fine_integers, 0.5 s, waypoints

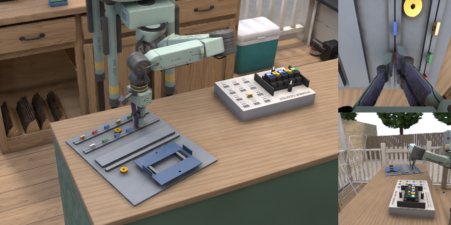R 572 -193 896, 0 0 -100, -96 -27 0, 4. Base. Camera 2031 -745 2005, -75 34 -56, 41 91 2
57209,-19335,89593,-24987,19029,-20,423,0,0,0

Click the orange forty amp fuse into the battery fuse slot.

56634,-15695,96081,-24776,19319,-68,1,-5,7,-1
